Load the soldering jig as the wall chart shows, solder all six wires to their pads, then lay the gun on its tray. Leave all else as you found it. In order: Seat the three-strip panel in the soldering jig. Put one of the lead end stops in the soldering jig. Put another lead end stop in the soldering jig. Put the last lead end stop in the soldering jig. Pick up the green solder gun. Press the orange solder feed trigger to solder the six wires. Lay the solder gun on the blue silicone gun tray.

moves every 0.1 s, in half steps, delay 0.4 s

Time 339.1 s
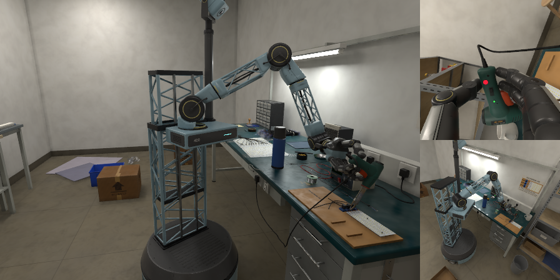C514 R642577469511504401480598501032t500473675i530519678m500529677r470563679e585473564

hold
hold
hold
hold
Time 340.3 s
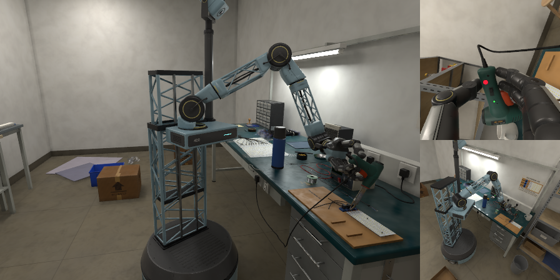C514 R642577469511504401480598501032t500473675i530519678m500529677r470563679e585473564

R511510503
R509510502
R504510501
R500508500
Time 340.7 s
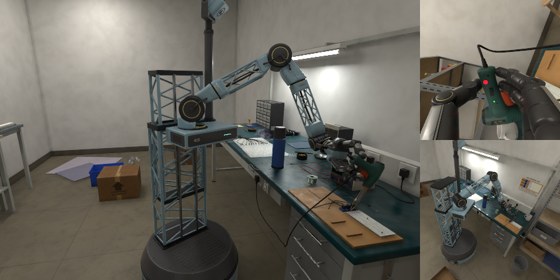C514 R644578469511504401480598502032t500473675i530519678m500529677r470563679e585475565

R498506501
hold
hold
hold
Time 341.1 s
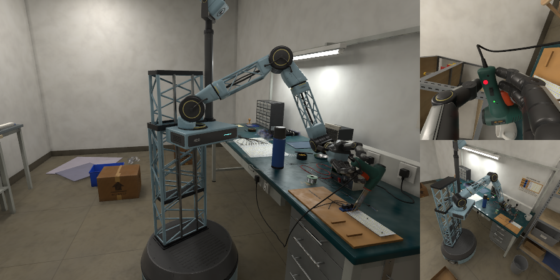C514 R645580470511504401480598502032t500473675i530519678m500529677r470563679e587477565

hold
hold
hold
hold
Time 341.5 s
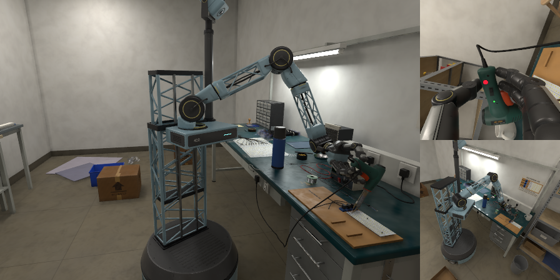C514 R645580470511504401480598501032t500473675i530519678m500529677r470563679e587477565

hold
hold
hold
hold
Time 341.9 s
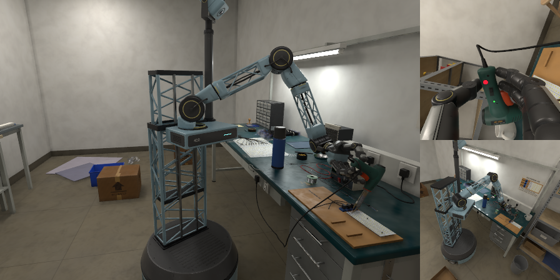C514 R645580470511504401480598501032t500473675i530519678m500529677r470563679e587477565

hold
hold
hold
hold
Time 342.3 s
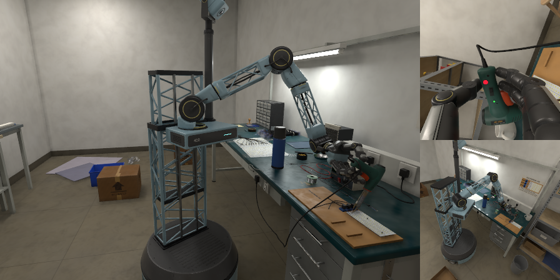C514 R645580470511504401480598501032t500473675i530519678m500529677r470563679e587477565

hold
hold
Rr500498499
Rr500490500
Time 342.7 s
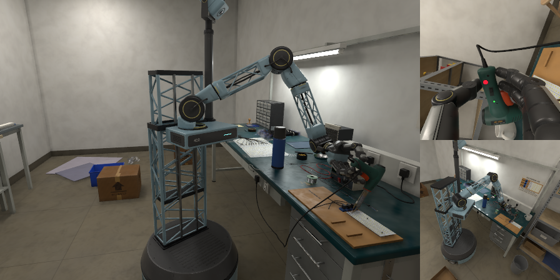C514 R645580470511504401480598501032t500473675i530519678m500529677r470563679e587477565

hold
Rr500488500
Rr500485500
Rr500484499
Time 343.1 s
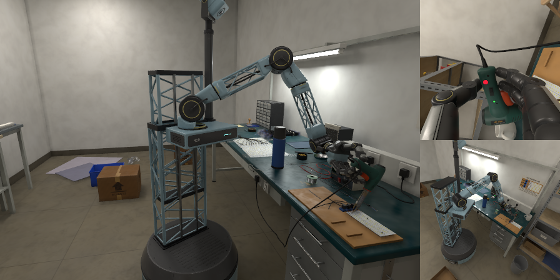C514 R645580470511504401480598501032t500473675i530519678m500529677r470561678e587477565

Rr500484499
hold
R500500500
hold
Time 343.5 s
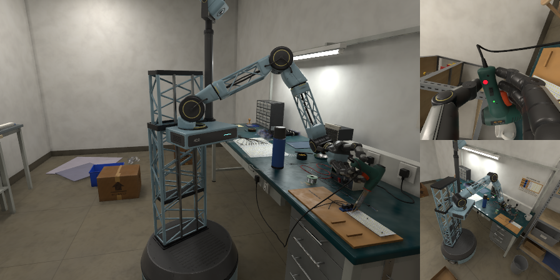C514 R645580470511504401480598501032t500473675i530519678m500528677r470553678e587477565

hold
hold
hold
hold
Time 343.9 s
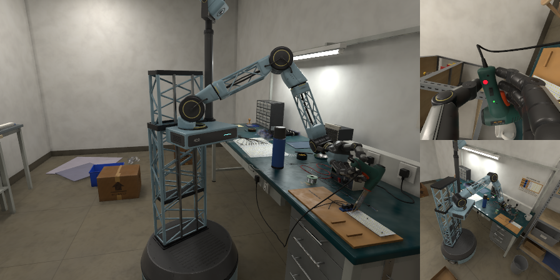C514 R645580470511504401480598501032t500473675i530519678m500528677r470550678e587477565

hold
hold
Rr500515500
Rr500516499
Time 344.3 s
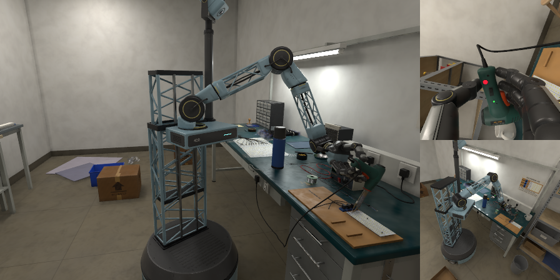C514 R645580470511504401480598501032t500473675i530519678m500528677r470550678e587477565

Rr500516499
Rr500510499
Rr500499500
Rr500493501
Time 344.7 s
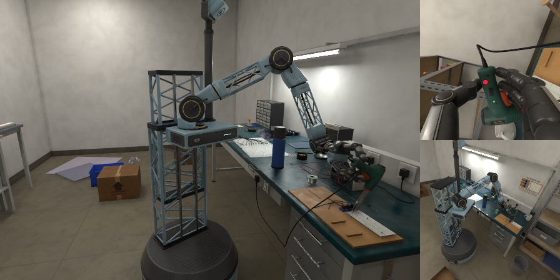C514 R645580470511504401480598501032t500473675i530519678m500528677r470561679e587477565

hold
hold
hold
hold
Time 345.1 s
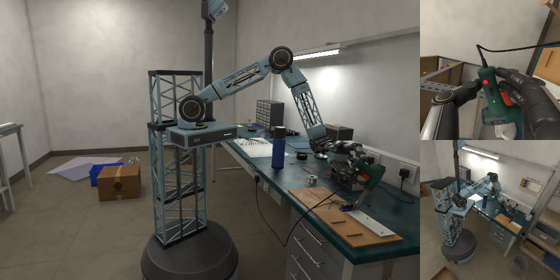C514 R645580470511504401480598501032t500473675i530519678m500528677r470565678e587477565

hold
hold
hold
hold
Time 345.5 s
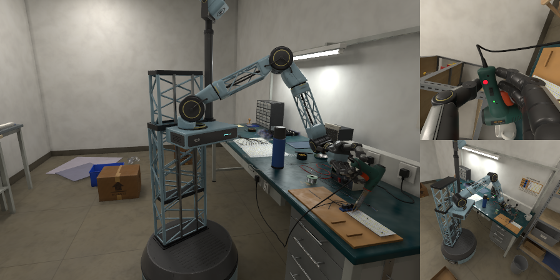C514 R645580470511504401480598501032t500473675i530519678m500528677r470561679e587477565

hold
hold
hold
hold
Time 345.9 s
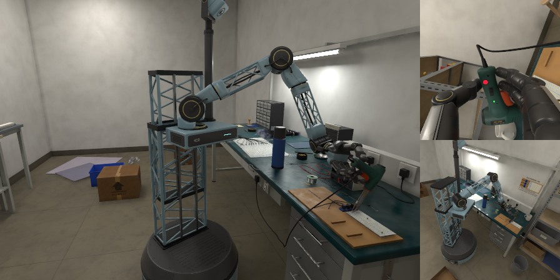C514 R645580470511504401480598501032t500473675i530519678m500528677r470561679e587477565

hold
hold
hold
hold
